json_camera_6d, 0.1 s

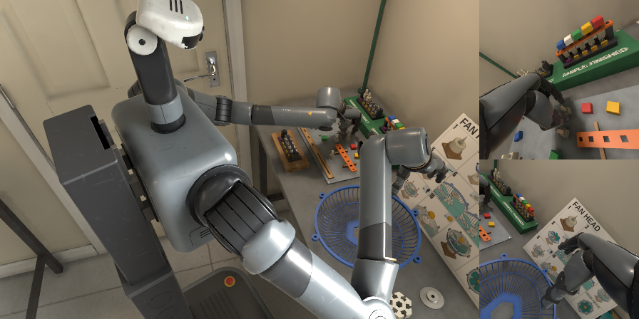R 438 55 885, 7 69 72, 86 -41 31, 96, tips 17 -13 122, 29 106 123, 6 107 125, -18 107 121. L 394 -98 1258, 11 68 73, -81 49 -33, 10, tips 17 -28 124, 25 -64 125, 6 -44 74, -13 -40 67. Base. Camera 897, -7 -69 -72
{"right": {"position": [0.438, 0.055, 0.885], "rotation": [-0.507, -0.596, 0.623, 0.859, -0.407, 0.310], "gripper": 0.096, "thumb": [0.017, -0.013, 0.122], "index": [0.029, 0.106, 0.123], "middle": [0.006, 0.107, 0.125], "ring": [-0.018, 0.107, 0.121]}, "left": {"position": [0.394, -0.098, 1.258], "rotation": [0.578, 0.549, -0.604, -0.808, 0.487, -0.331], "gripper": 0.010, "thumb": [0.017, -0.028, 0.124], "index": [0.025, -0.064, 0.125], "middle": [0.006, -0.044, 0.074], "ring": [-0.013, -0.040, 0.067]}, "base": [0.000, 0.000, 0.000]}

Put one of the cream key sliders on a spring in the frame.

{"right": {"position": [0.438, 0.055, 0.885], "rotation": [-0.507, -0.595, 0.623, 0.859, -0.407, 0.310], "gripper": 0.096, "thumb": [0.017, -0.013, 0.122], "index": [0.029, 0.106, 0.124], "middle": [0.006, 0.107, 0.125], "ring": [-0.018, 0.107, 0.121]}, "left": {"position": [0.394, -0.097, 1.259], "rotation": [0.581, 0.544, -0.606, -0.806, 0.491, -0.331], "gripper": 0.009, "thumb": [0.017, -0.028, 0.124], "index": [0.025, -0.064, 0.125], "middle": [0.006, -0.044, 0.075], "ring": [-0.013, -0.041, 0.066]}, "base": [0.000, 0.000, 0.000]}
